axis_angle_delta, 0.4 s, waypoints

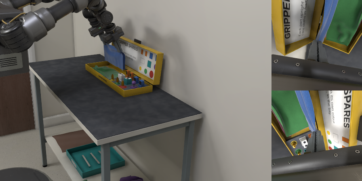R 683 -68 970, 42 -5 -91, 90 -10 42, 2. L 705 121 972, 42 -5 -91, -90 10 -42, 2. Base. Camera -323 -1587 1436, 55 75 -36, 81 -59 2

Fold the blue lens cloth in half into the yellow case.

right position: 1.9 -0.5 -2.0; rotation: -0.42 -0.57 0.71 0.3; gripper: 0.0
left position: 1.9 -0.5 -2.0; rotation: 0.78 0.21 0.59 0.9; gripper: 0.1
base: 0.0 0.0 0.0
